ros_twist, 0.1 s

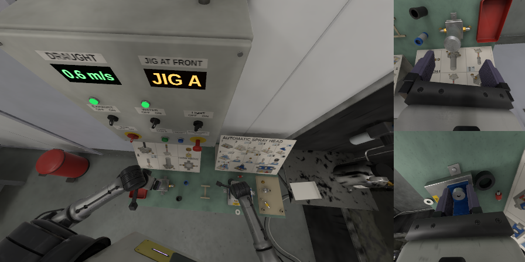R 307 -179 51, 0 0 -100, 99 16 0, 30. L 196 264 245, 0 0 -100, 0 100 0, 94. Base. Camera 219 20 940, 41 14 -90, 32 -95 0

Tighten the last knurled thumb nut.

right_twist: {linear: {x: -0.004, y: 0.002, z: 0.002}, angular: {x: 0.00, y: 0.00, z: 1.76}}
right_gripper: {position: 0.039}
left_twist: {linear: {x: 0.000, y: 0.000, z: 0.000}, angular: {x: 0.00, y: 0.00, z: 0.00}}
left_gripper: {position: 0.094}
cmd_vel: {linear: {x: 0.000, y: 0.000}, angular: {z: 0.00}}
